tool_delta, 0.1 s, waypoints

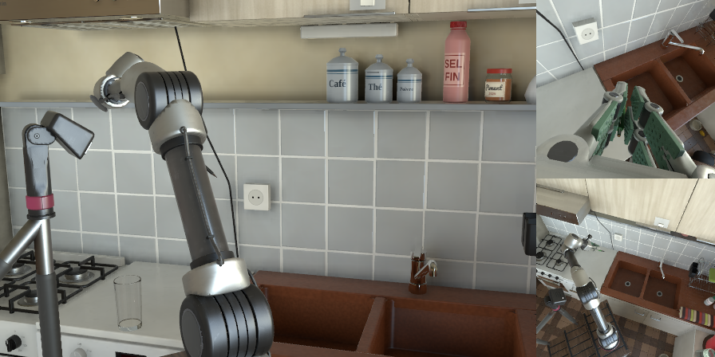R -203 208 1609, 54 76 36, 51 6 -86, 9. Camera 1483, 0 18 98, 100 2 0

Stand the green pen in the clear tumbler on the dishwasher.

R392505514495466503496
